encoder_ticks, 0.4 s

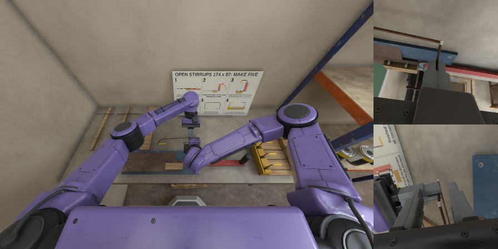R joints 89 22 62 127 -117 -107 63, 423 -34 95, 72 -1 -70, -70 1 -72, 42. L joints 69 -2 98 47 -33 -135 101, 456 -22 70, -59 1 -81, -1 -100 0, 3. Torso joints 827. Base. Head 0 55. Camera 123 0 682, 57 0 -82, 0 -100 0
3062,2302,2751,3498,711,833,2764,42,2837,2026,3164,2583,1671,510,3198,3,827,0,0,2048,2047,2673

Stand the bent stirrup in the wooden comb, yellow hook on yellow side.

3053,2254,2760,3465,727,824,2774,42,2837,2026,3164,2582,1670,510,3198,0,827,0,0,2048,2047,2672
